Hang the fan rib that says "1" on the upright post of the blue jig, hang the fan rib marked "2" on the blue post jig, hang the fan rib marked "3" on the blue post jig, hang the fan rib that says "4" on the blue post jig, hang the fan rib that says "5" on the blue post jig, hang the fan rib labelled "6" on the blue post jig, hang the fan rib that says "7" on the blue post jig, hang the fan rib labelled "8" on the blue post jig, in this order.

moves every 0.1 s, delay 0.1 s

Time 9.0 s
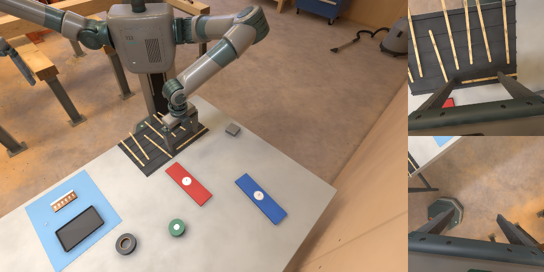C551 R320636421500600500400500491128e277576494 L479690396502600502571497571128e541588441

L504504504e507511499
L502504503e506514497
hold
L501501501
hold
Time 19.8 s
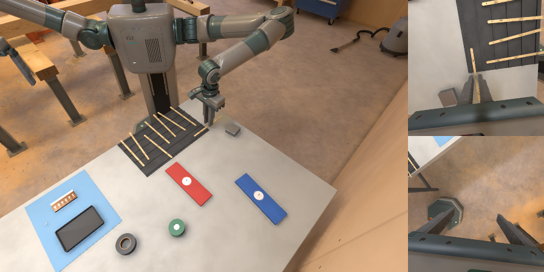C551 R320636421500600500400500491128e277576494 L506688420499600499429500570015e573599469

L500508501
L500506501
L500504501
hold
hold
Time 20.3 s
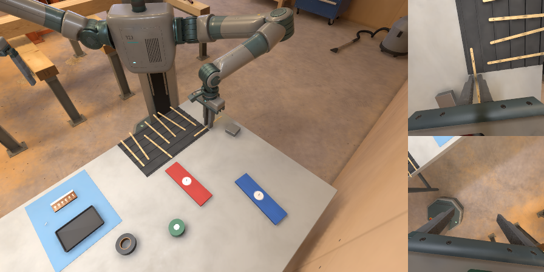C551 R320636421500600500400500491128e277576494 L506692420499600499429500570015e573600468

hold
L501500501500500500497
hold
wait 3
L500500501500500500497
hold
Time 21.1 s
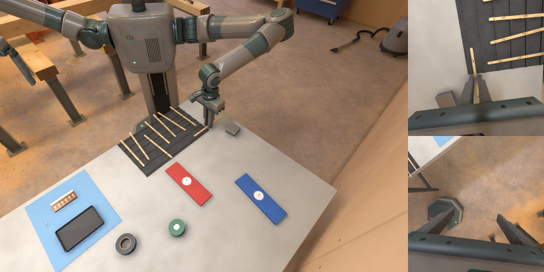C551 R320636421500600500400500491128e277576494 L506692420499600499429500570012e573600468

L500500501500500500497
hold
hold
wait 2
L501495501
L501489500
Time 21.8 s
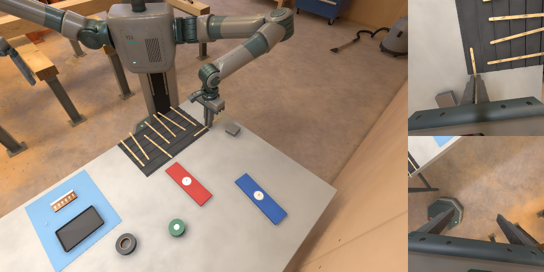C551 R320636421500600500400500491128e277576494 L506692420499600499429500570006e573600468

L502480497500498500500
L505473492500495500500
L509471484500489500500
L513473476500485500500e496488501
L516479469500480500500e493490496
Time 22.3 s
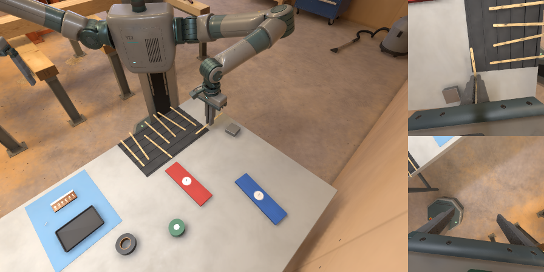C551 R320636421500600500400500491128e277576494 L508684417499600499424500565006e573597469

L519485464500478500500e491492492
L520489461500476500500
L521493460500476499500
L521496461500475499500
L521498460500475499500
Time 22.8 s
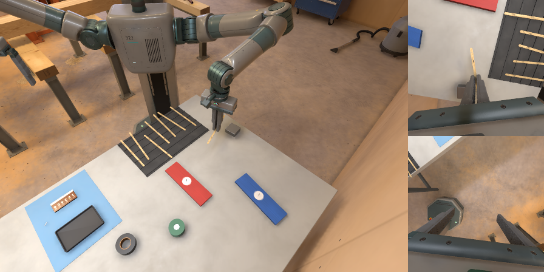C551 R320636421500600500400500491128e277576494 L515679402499600499408499540006e571594467

L521499460499475500500
L521500461499475500500
L521499461499475499500e485500481
L521499461500475499500e482499479
L520499460500476499500e482504477
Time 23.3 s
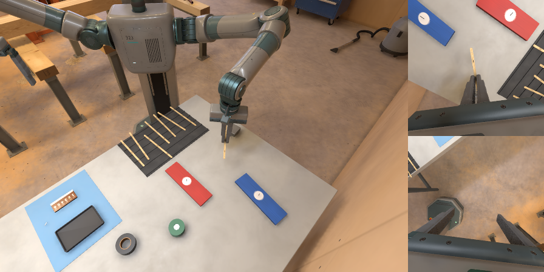C551 R321635421500600500400500491128e277576494 L524679387499600500400499506006e566595460

L520499460499476500500e485512477
L520499460499476500500e485516476
L521500460499475500500
L521501460500475499500
L521501461500475499500
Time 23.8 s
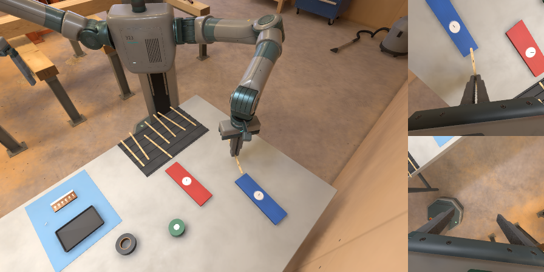C551 R321636421500600500400500491128e277576494 L532679370499600500404499473006e560599452

L519503463500477499500
L518504467499479500500
L515506471499482500500
L513508476499485500500
L509509482499489499500
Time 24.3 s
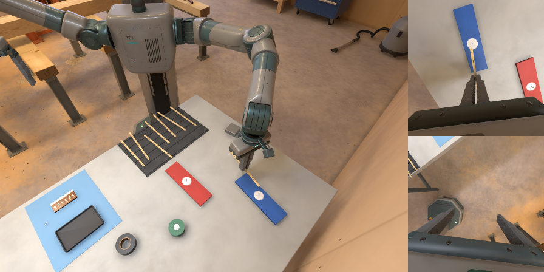C551 R320636421500600500400500491128e277576494 L539680357499600501416500446006e551603442

L507510488499492499500
L504508493
L503506497
hold
hold
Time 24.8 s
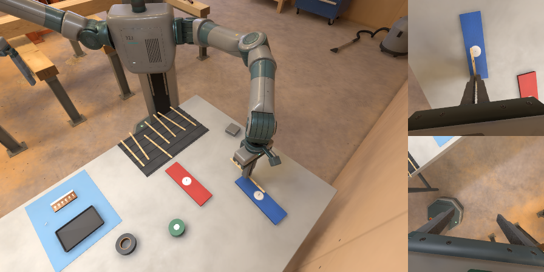C551 R320636421500600500400500491128e277577494 L541684352500600500421500439006e547607437

L500500501
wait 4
L497501499
L495503497
L494505496
L495505497
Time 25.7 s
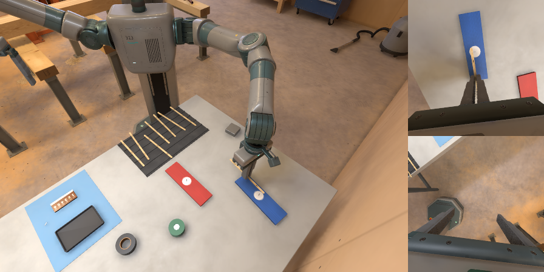C551 R320636421500600500400500491128e277577494 L540685352500600500421500439006e546608437

hold
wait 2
L500499501
hold
hold
L500500501
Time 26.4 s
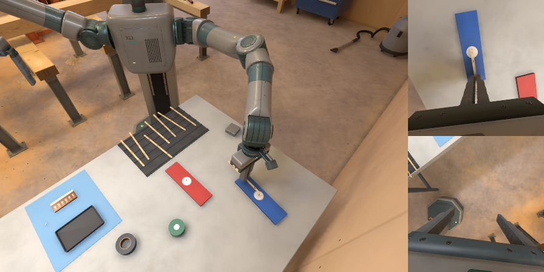C551 R320636421500600500400500491128e277576494 L539686351500600500421500439006e545609436

L501501501
L500502501
L500502500
L499501501
L500500502
L501500503
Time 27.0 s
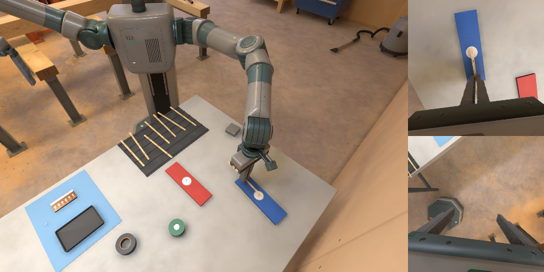C551 R320636421500600500400500491128e277577494 L539687350500600500421500439006e544609435

L502500502
L502500501
L502500500
L500500500
hold
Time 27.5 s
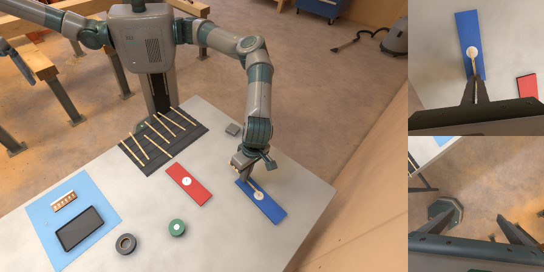C551 R320636421500600500400500491128e277577494 L539687350500600500421500439006e545610435

hold
hold
L500501502
L500503502
L500504502
L500505502
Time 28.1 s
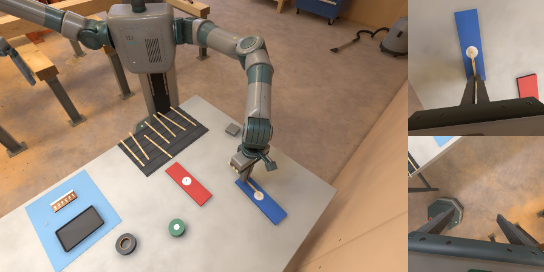C551 R320636421500600500400500491128e277576494 L539688350500600500421500439006e545610435

hold
L500502501
hold
L500500501500500500509
hold
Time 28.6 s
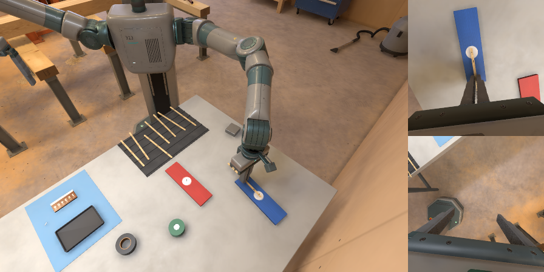C551 R320636421500600500400500491128e277576494 L539689350500600500421500439009e545610435

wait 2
L501494501
L500489502
L496481506500499500500
L490476512
L481474522500498500500
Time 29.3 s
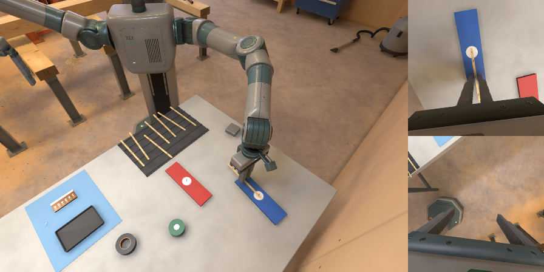C551 R320636421500600500400500491128e277577494 L539688350500600500421500439015e545609436

L472478531500497500500e514473518
L463483540500496501500
L457489546500496501500
L453494550501496501500
L452497551501496501500
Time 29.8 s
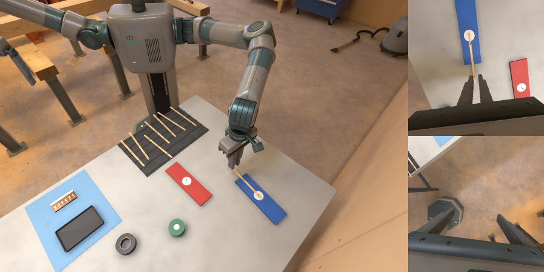C551 R320636421500600500400500491128e277576494 L527679362500600499423500436015e551599444

L451499552501495501500
L451500552501495501500e503482512
L451500552501495501500
L451499553501495500500
L451499553501495500500
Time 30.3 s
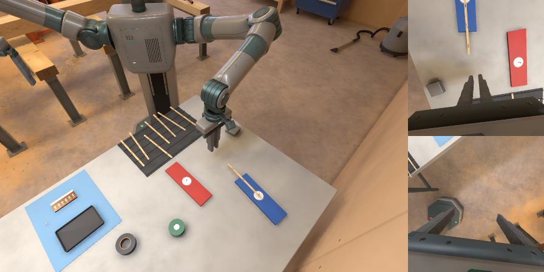C551 R320636421500600500400500491128e277576494 L508679381500600499427500431015e555591450

L451499552501496501500
L451500552501496501500
L451500552501496501500
L451500552501495501500e480482495
L452500551501495501500
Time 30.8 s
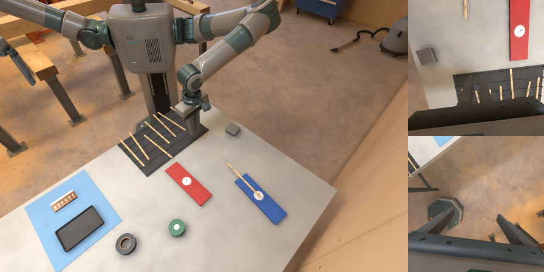C551 R320636421500600500400500491128e277576494 L489679401500600499432500427015e552584452

L454502548501496500500
L458504544500496500500
L465507538
L472510531501497501500
L480511523
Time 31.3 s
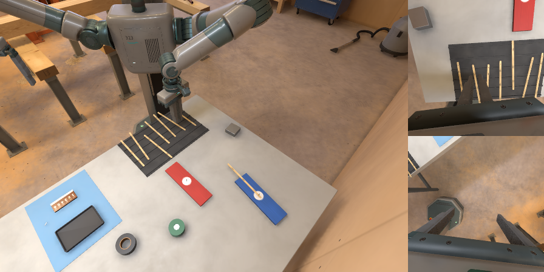C551 R320636421500600500400500491128e277576494 L471680418501600499436500423015e542577449

L487511516
L493509509
L497507505
hold
hold
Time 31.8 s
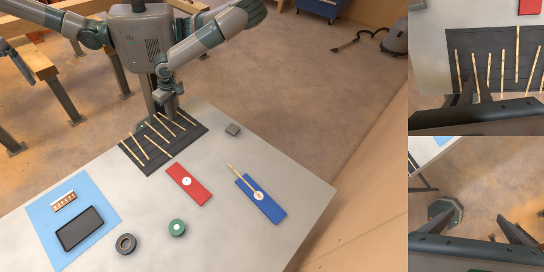C551 R320636421500600500400500491128e277576494 L465684424500600500437500422015e538577446

hold
hold
L501509501
L501518501
L501520501
L500516500
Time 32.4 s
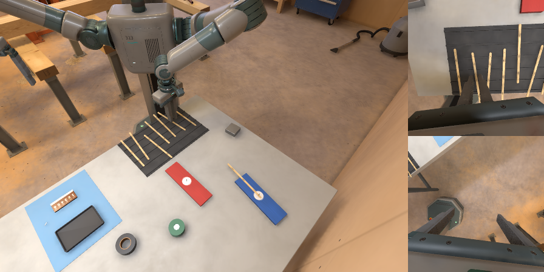C551 R320636421500600500400500491128e277576494 L465687425500600500437500422015e538579444

L500510501e495503495
L501506501499500500500
hold
L501501501
hold
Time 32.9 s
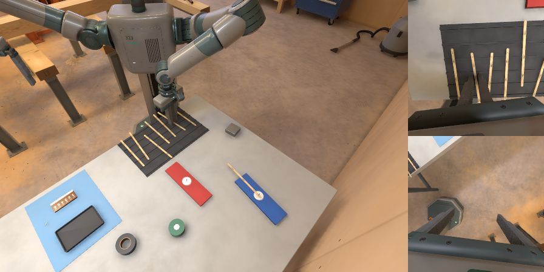C551 R320636421500600500400500491128e277576494 L465691424500600500437500422015e536581442

hold
L501500501500500500497
hold
L501500501500500500497
hold
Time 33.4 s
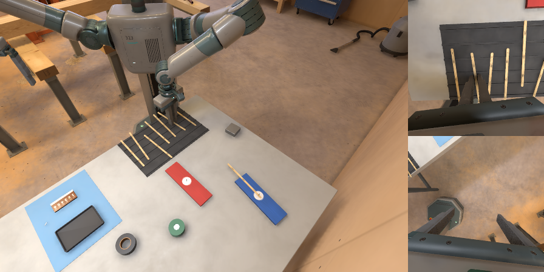C551 R320636421500600500400500491128e277576494 L465691424500600500437500422008e536580442

L501500501500500500497
hold
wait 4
L501495501
L501489501
L504479497
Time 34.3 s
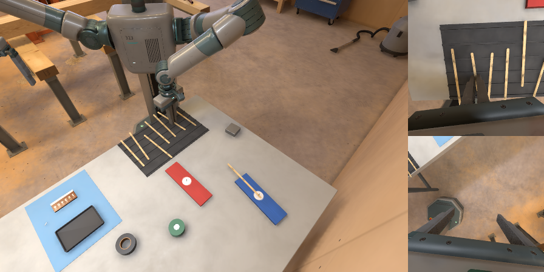C551 R320636421500600500400500491128e277576494 L465691424500600500437500422006e536580443

L508472492
L518470482500501500500
L528473472500502500500
L538479462500504500500
L545486455500504500500
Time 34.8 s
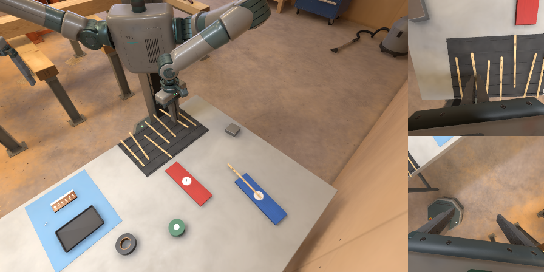C551 R320636421500600500400500491128e277576494 L471681418500600500436500423006e541578448

L548492450500505500500e524516508
L550496448500504500500e519517504
L551499448499504500500
L551500448499504500500
L551500448499505500500
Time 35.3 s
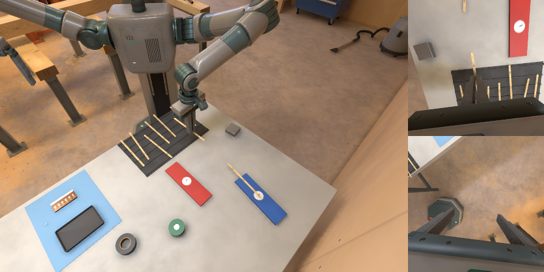C551 R320636421500600500400500491128e277576494 L489679398499600501432500427006e551584451

L551499447499505499500
L551499447499505499500
L551499447499505499500
L551500447499504499500
L550500447499504499500e488518482
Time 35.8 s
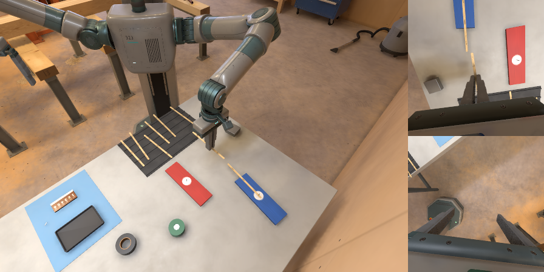C551 R320636421500600500400500491128e277576494 L509679378499600501427500431006e554592449

L550500447499504500500e484519479
L550500448499505499500
L547502450499505499500
L542504454499504499500
L535508462498503499500
